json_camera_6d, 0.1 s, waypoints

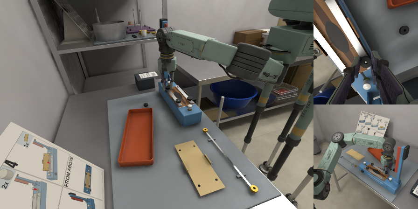R 58 -97 824, 6 83 55, -97 -7 22, 22. Base. Camera 1281, -6 -83 -55
{"arm": {"position": [0.058, -0.097, 0.824], "rotation": [-0.219, 0.550, -0.806, -0.974, -0.071, 0.216], "gripper": 0.022}, "base": [0.000, 0.000, 0.000]}

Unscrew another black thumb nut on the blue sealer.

{"arm": {"position": [0.057, -0.098, 0.824], "rotation": [0.182, 0.534, -0.826, -0.981, 0.150, -0.119], "gripper": 0.034}, "base": [0.000, 0.000, 0.000]}
